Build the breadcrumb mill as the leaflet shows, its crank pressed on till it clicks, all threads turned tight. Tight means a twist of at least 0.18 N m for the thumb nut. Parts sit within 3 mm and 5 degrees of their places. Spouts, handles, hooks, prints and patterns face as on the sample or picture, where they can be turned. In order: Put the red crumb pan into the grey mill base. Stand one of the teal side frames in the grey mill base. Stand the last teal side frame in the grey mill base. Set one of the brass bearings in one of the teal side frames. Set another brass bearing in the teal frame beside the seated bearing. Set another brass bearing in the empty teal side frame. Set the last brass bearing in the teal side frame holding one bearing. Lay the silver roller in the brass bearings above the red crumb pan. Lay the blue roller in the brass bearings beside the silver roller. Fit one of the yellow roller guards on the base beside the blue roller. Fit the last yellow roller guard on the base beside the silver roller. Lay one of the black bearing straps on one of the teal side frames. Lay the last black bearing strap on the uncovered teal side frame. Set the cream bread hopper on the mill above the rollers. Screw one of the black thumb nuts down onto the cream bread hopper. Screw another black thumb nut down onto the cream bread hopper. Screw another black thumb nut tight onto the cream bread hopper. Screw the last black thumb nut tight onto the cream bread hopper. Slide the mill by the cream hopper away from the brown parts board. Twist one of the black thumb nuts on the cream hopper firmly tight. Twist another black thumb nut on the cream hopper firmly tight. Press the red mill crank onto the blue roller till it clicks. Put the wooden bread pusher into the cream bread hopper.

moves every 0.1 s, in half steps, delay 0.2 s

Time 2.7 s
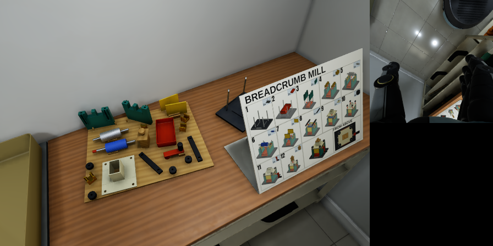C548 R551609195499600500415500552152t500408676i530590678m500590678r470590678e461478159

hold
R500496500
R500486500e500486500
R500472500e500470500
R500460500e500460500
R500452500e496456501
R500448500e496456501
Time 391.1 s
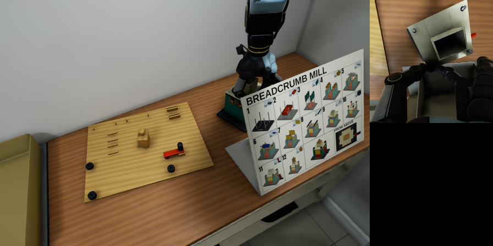C548 R554626390505600501594494532018t500478675i530610669m500519677r470610668e538466318

R500500500500534500500i500494503r500492504
R500500500500536500500
R500498500500536500500i500498501r500496502
R500498500502536501500i500497501r500496502e476510494
R500498500502536501500
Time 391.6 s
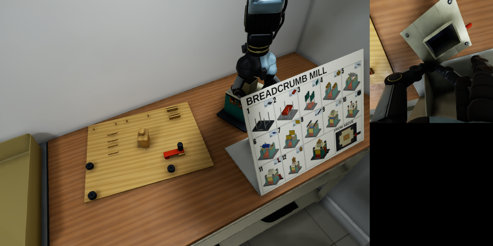C548 R554626390506600500600494505017t500478675i530600674m500519677r470598675e533468317

R500500500500536500500
R500500500500536500500i500497501r500499500
R502498501500534500500
R500498500500536500500
R500500500500536500500
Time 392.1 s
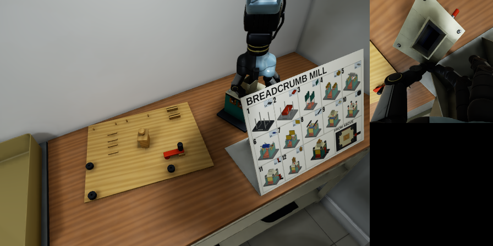C548 R554626390505600499597494475017t500478675i530597675m500519677r470594677e529471316

R500500500500536500500
R502498501499536502500
R500498500500536500500
R500500500500536500500
R500500500500536500500
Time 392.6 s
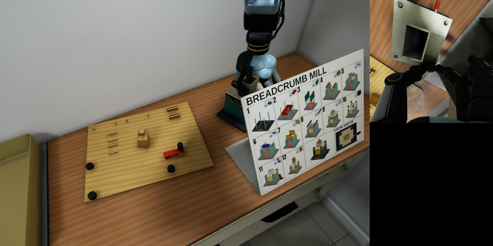C548 R554626390504600497583495445017t500478675i530595676m500518677r470594676e524474316

R500500500500536500500
R500500500500536500500
R500500500500534500500
R500500500500520500500
R500500500500508500500
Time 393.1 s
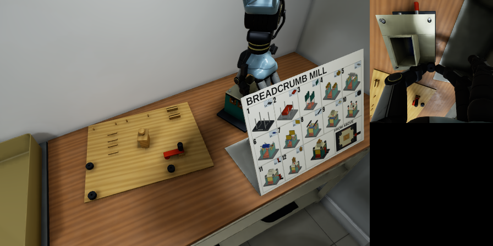C548 R554626390503600496560494421017t500478675i530595676m500518677r470594676e520477315

hold
hold
Rt500517493m500474488
Rt500506498m500491497
Rt500499500m500500501
Rm500501500
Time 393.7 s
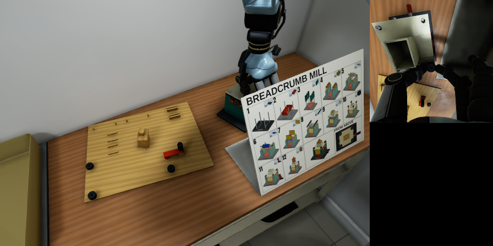C548 R554626390503600495553494416017t500478675i530595676m500519677r470594676e519477315

Rt500499500
Rt500499500m500500499
Rt500497500m500502500
Rt500493500i500510495m500506500r500510495
Rt500493500i500519489m500508500r500517491
Rt500496500i500520488m500505500r500517491
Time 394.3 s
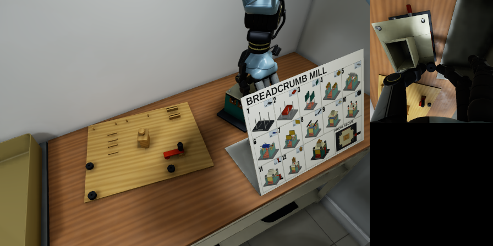C548 R554626390503600495553494415026t500474676i530596675m500523678r470596676e519477315

Ri500518488r500516489
Ri500512491r500515489
Ri500509493
Rr500507494
Rr500503498
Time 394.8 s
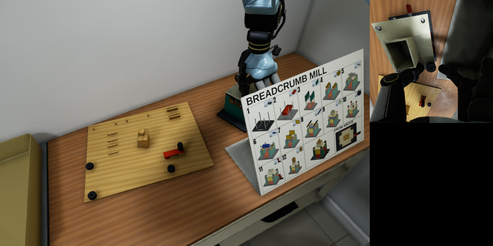C548 R554626390503600495553494415035t500470676i530621660m500528678r470620661e519477315

hold
R502496501
R502488501
R500480500
R498476499500494500500
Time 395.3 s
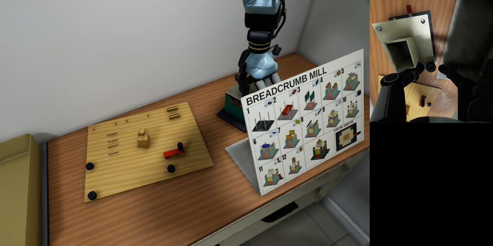C548 R554625390503600495553494415035t500470676i530624657m500528678r470624657e519477315

R496476500500486500500
R491482500500472500500
R484488502500460500500
R479490502500448500500
R475490502500440500500
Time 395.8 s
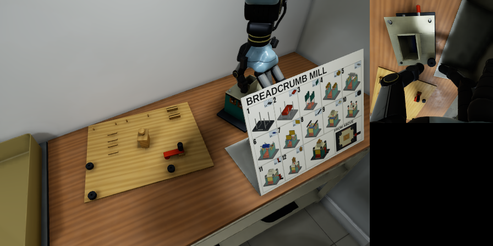C548 R552620390504600496565494424035t500470676i530624657m500528678r470624657e521473312

R475488502500436500500e515482491
R475490502500436500500e517482492
R475490502500436500500e520480494
R478488501500436500500e522480494
R477484503501438503500e525478493
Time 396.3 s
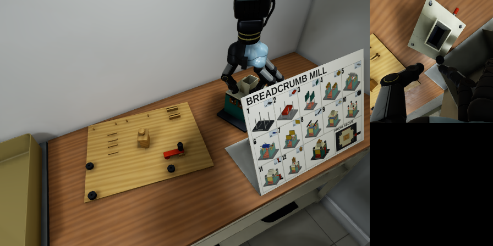C548 R546617391505600498596494472035t500470676i530624657m500528678r470624657e525468310

R478480501499442502500e526478492
R482472501500452500500
R487464501500464500500
R490456498500478500500
R489452495500490500500
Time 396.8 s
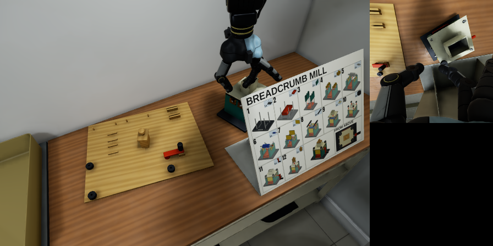C548 R540610391505600501596495527035t500470676i530624657m500528678r470624657e533461306

R478466481
R463490466
R443516451500502500500
R428534440499504502500
R420550430
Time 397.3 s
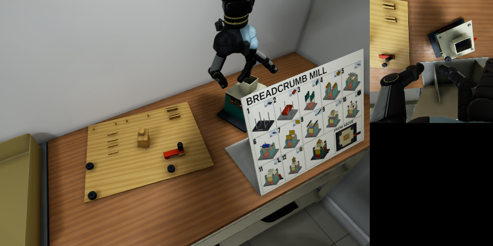C548 R534604386505600502595495531035t500470676i530624657m500528678r470624657e534457300

R415560425500502500500
R413564424500502500500
R416566423499504502500
R417566426499504502500
R417566426
